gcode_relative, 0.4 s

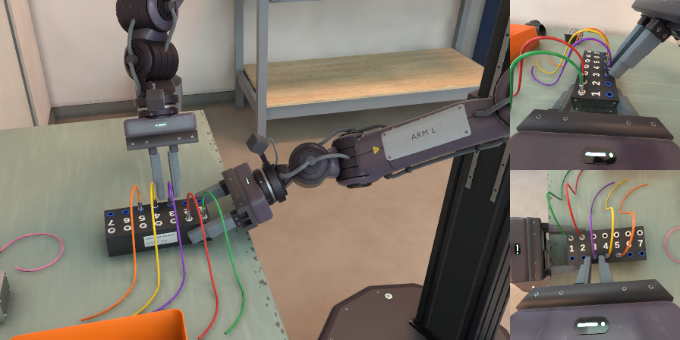R 553 -187 62, 15 42 -90, 94 -33 0, 13. L 534 -145 22, 88 -32 -35, -34 -94 0, 70. Base. Camera 847 471 550, -49 -69 -53, -82 57 1

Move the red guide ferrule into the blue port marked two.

T1 G91 G1 X-21.4 Y-7.7 Z4.8 A-0.6 B0.4 C-0.5 S13.4
T2 G91 G1 X-0.3 Y-0.1 Z0.2 A0.0 B0.0 C0.0 S55.0
